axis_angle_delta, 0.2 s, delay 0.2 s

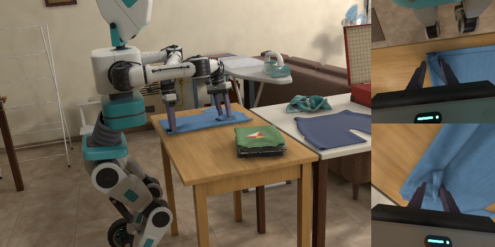R 537 -24 29, 12 -11 -99, -52 84 -16, 43. L 253 -87 27, 0 -14 -99, 1 99 -14, 43. Base. Camera -39 -1706 582, 20 93 -31, 97 -24 -9

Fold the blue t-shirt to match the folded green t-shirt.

right position: -0.8 0.9 0.0; rotation: 0.81 0.59 -0.07 1.2
left position: 0.1 1.4 -0.1; rotation: 1.00 0.03 0.00 1.0
base: 0.0 0.0 0.0
